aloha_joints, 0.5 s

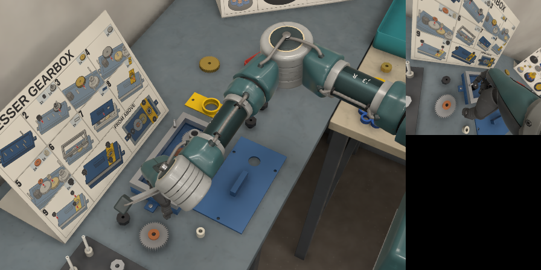R joints 87 14 -97 100 54 -103 120, 529 42 100, 0 0 -100, 82 -57 0, 46, tips 15 5 124, 15 88 126, 6 44 73, -10 40 64, -22 39 56. Torso joints 703. Base. Camera 171 486 1043, 30 -53 -79, -87 -50 0
[1.526, 0.237, -1.693, 1.749, 0.950, -1.795, 2.101, 0.47, 0.015, 0.005, 0.124, 0.015, 0.088, 0.126, 0.006, 0.044, 0.073, -0.010, 0.040, 0.064, -0.022, 0.039, 0.056, 0.703, 0.000, 0.000, 0.000]

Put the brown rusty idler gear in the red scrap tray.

[1.577, 0.534, -1.727, 1.857, 0.923, -1.672, 1.951, 0.47, 0.015, 0.006, 0.124, 0.015, 0.087, 0.126, 0.006, 0.044, 0.074, -0.010, 0.040, 0.066, -0.021, 0.039, 0.060, 0.695, 0.000, 0.000, 0.000]
